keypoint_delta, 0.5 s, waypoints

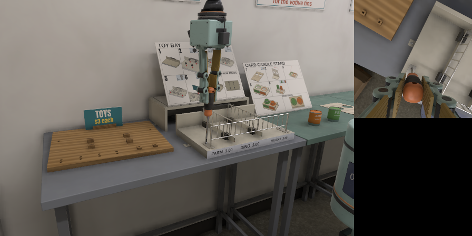R 109 198 865, 0 100 1, 72 0 69, 31. Base. Camera 411, 0 31 95, 100 0 0

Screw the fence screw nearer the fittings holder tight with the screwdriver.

R503502499495500536506500460
